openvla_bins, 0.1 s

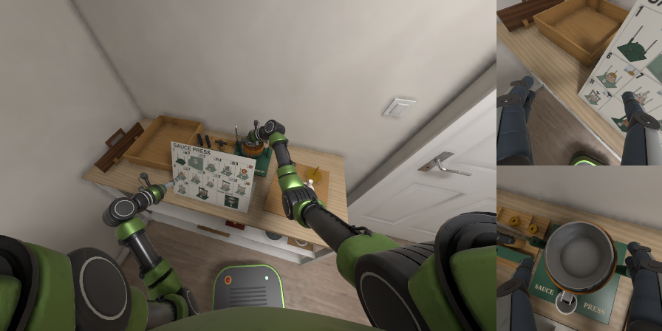R 31 -141 962, -8 6 100, 99 -9 8, 126, tips 0 -78 144, 12 77 145, -12 76 145. L -392 86 735, -29 -16 94, 92 -31 23, 126, tips 0 75 145, 12 -74 147, -12 -74 147. Base. Head -3 54. Camera 835, 0 -59 -81

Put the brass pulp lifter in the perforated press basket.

129 128 128 128 128 128 255 128 128 128 128 128 128 128 128 128 128 128 128 128 128 128 255 128 128 128 128 128 128 128 128 128 128 128 128 128 128
